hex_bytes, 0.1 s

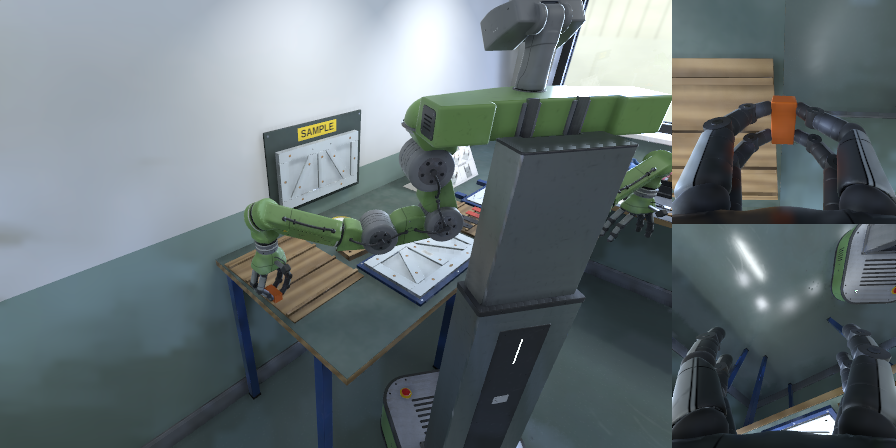R 994 677 1071, 0 100 0, -98 0 -18, 126, tips 18 -74 147, 18 74 147, -18 74 147, -18 -74 147. L -185 713 818, 1 100 0, -73 1 -69, 21, tips 18 18 145, 18 -19 145, -18 -20 145, -18 17 146. Base. Camera 809, 0 51 86, 100 0 0

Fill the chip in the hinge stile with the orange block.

8008008008008008000008008008008008008008008008008008008008067FF803800800800F3C80080080080080080080080080080080080081F76B820
